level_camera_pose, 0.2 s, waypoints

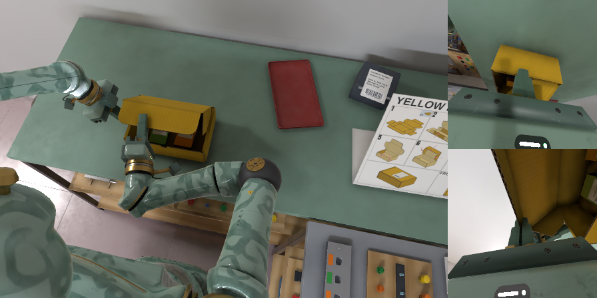R -206 710 395, -3 -2 100, 0 100 2, 2. L -291 818 459, 48 87 -8, 17 0 99, 0. Base. Camera 903, 0 92 40, 100 0 0
R448677349497498600500600502002 L427705365548587492517500599000 B500500500

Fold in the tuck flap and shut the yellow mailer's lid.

R449680350498485599503599515000 L427707365547588491517501598000
